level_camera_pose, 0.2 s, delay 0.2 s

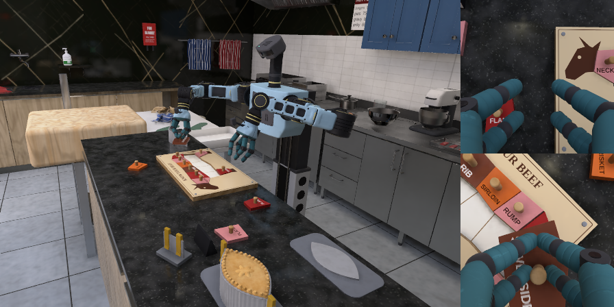R -244 485 1572, -10 91 -40, -97 0 25, 0, tips 19 -7 131, 19 6 131, -19 14 131, -19 -12 131. L 39 429 1156, -37 90 -20, -48 0 88, 27, tips 19 21 132, 19 -22 132, -19 -22 131, -19 22 131. Base. Camera 612, 1 34 94, 100 -3 0
R439621643490591460403500525000t500500500i500500500m500500500r500500500 L510607539463590480452500588027t500500500i500500500m500500500r500500500 B500500500

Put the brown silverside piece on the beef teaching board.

R450623636505591458401501490000t500502499i500496498m500495498r500505498 Lm500499500
